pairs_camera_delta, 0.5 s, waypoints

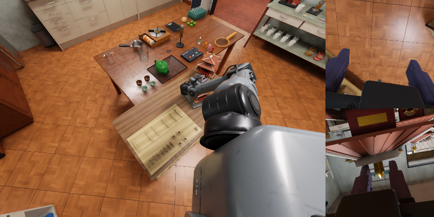R 308 -225 970, 74 -45 49, -65 -67 37, 30. L -245 812 391, 0 50 87, 18 -85 49, 94. Base. Head -80 60. Camera 1812, 0 -50 -87

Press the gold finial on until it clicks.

R: position x=+0 y=-27 z=-46 rotation rx=-0.1 ry=+0.0 rz=+0.1 | base forward=+0 left=+0 turn_left=+0.0 | head pan=+0.1 tilt=+0.0
